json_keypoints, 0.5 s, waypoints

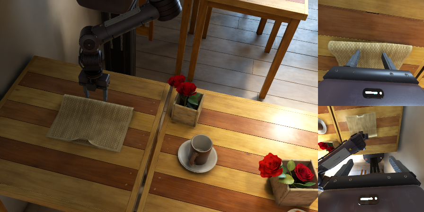R 441 23 1318, 0 0 -100, 0 -100 0, 110. L 487 97 861, 0 0 -100, -3 100 0, 65. Camera 1345 499 1892, -65 -11 -76, -23 97 6
{"right": {"points": [441.5, 23.0, 1437.7, 441.3, 87.7, 1317.6, 441.3, -42.3, 1317.9]}, "left": {"points": [487.0, 96.6, 980.6, 485.2, 139.1, 860.6, 488.1, 54.2, 860.6]}}

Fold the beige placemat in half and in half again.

{"right": {"points": [441.4, 23.0, 1437.7, 441.3, 87.8, 1317.6, 441.3, -42.2, 1317.8]}, "left": {"points": [489.8, 23.9, 944.6, 488.3, 66.0, 824.5, 491.2, -19.0, 824.8]}}
